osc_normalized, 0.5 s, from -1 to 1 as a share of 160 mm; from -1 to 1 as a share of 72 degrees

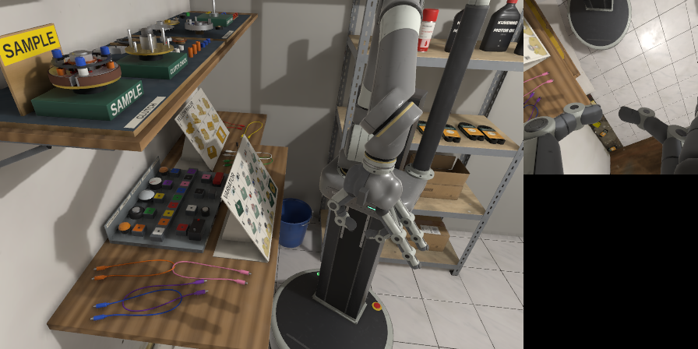R 404 128 1206, 0 0 -100, 0 100 0, 22, tips 0 -24 157, 30 125 157, 0 21 160, -30 125 157. Base. Camera 971 256 1714, -68 -48 -56, -59 80 2

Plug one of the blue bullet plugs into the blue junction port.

[0.003, -0.007, 0.001, 0.000, 0.000, 0.000, 0.71, 0.000, 0.000, 0.000, 0.000, 0.000, 0.000, 0.000, 0.000, 0.000, 0.000, 0.000, 0.000, 0.003, 0.000, -0.210]
